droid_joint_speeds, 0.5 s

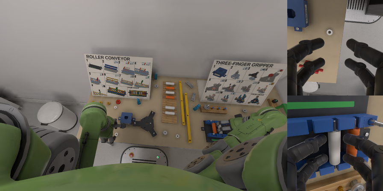R joints 56 -10 47 59 134 145 -21, 311 -454 48, 1 33 -94, -1 94 33, 25, tips 19 -20 146, 18 20 146, -18 21 146, -18 -20 146. L joints -7 -64 50 128 62 -150 73, 216 179 161, 0 0 -100, -100 -6 0, 33, tips 18 25 146, 18 -25 147, -18 -25 147, -18 25 147. Torso joints 762. Base. Camera 95 4 809, 47 4 -88, 8 -100 0

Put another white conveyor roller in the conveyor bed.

[-0.24, -0.27, 0.50, -0.01, -0.30, 0.34, -0.38, 0.79, 0.000, 0.000, 0.000, 0.000, 0.002, 0.000, 0.000, 0.000, 0.000, 0.000, -0.002, 0.000, 0.00, 0.00, 0.00, 0.00, 0.00, 0.00, 0.00, 0.74, 0.000, 0.000, 0.000, 0.000, 0.000, 0.000, 0.000, 0.000, 0.000, 0.000, 0.000, 0.000, 0.000, 0.000, 0.000, 0.000]
